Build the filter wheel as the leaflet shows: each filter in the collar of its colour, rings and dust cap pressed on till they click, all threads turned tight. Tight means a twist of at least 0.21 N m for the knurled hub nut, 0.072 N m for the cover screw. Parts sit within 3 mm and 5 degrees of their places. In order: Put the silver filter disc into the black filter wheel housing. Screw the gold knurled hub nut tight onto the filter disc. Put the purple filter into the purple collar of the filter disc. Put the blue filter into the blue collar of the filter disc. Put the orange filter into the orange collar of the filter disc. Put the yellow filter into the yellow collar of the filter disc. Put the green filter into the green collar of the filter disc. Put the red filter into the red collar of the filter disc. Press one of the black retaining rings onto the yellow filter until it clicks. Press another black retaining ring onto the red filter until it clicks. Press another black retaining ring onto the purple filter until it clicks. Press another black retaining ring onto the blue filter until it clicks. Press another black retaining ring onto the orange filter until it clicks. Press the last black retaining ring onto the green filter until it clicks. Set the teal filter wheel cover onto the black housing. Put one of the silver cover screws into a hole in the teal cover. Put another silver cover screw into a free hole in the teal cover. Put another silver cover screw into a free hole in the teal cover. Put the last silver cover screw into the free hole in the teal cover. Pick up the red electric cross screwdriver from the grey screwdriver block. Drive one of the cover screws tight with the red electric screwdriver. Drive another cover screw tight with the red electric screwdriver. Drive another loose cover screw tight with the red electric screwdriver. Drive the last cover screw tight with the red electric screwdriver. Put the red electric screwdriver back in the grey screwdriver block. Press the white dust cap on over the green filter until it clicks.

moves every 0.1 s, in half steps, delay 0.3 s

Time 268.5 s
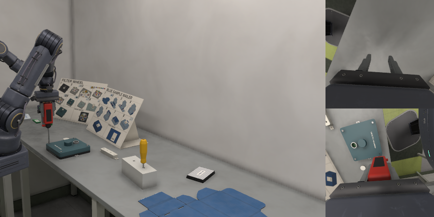C514 R355619665500600499417500445042e381523602 L335649721500600500531500595050e282540692

hold
R501520496
hold
hold
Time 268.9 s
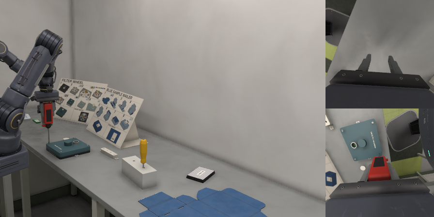C514 R355619665500600499417500445042e381523602 L335649721500600500531500595050e282540692

R500520498
hold
hold
hold
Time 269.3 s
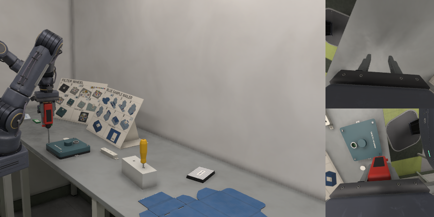C514 R355620665500600500417500444042e381523602 L335649721500600500531500595050e282540692

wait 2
R498510498502502500500
R500504498502498500500
R500502498
hold
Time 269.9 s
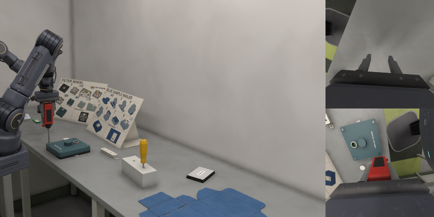C514 R355620665500600499418500443042e381523602 L335649721500600500531500595050e282540692

R498502498
hold
hold
R498490500
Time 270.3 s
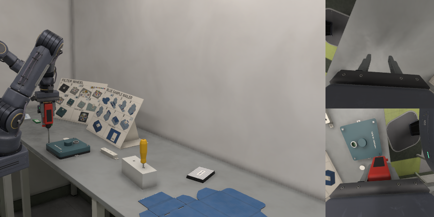C514 R355620665500600499418500442042e381523602 L335649721500600500531500595050e282540692

R498478498
R498472500
R502474500
R516468512
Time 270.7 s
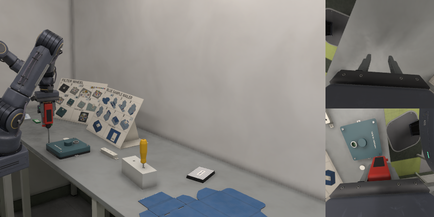C514 R355619665500600500418500442042e381523602 L335649721500600500531500595050e282540692

R531462527
R550470543
R566482557
R573494560
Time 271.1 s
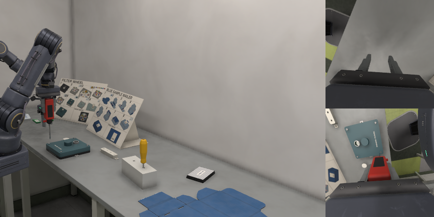C514 R357613667500600500418500442042e381522599 L335649721500600500531500595050e282540692

R575500563
R568512557
R561522552
R542532535
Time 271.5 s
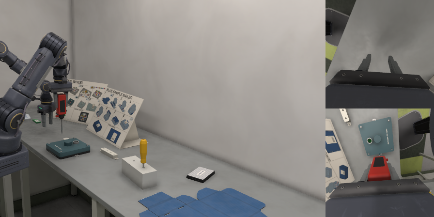C514 R371610679500600500418500442042e384526605 L335649721500600500531500595050e282540692

R521532517
R505520503
hold
hold
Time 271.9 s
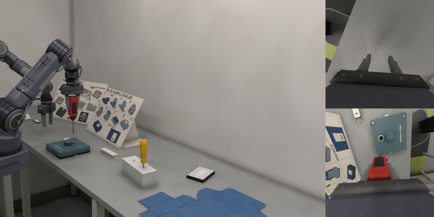C514 R382615689500600500418500442042e387533613 L335649721500600500531500595050e282540692

hold
R497502497
R497506495
R499510496
R498510498
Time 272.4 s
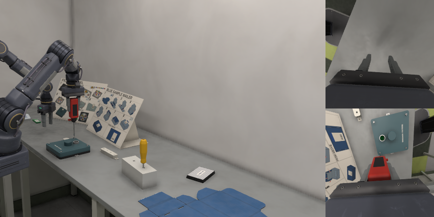C514 R382617689500600500418500442042e388534614 L335649721500600500531500595050e282540692

R498516498
R498520498
R498522498
hold
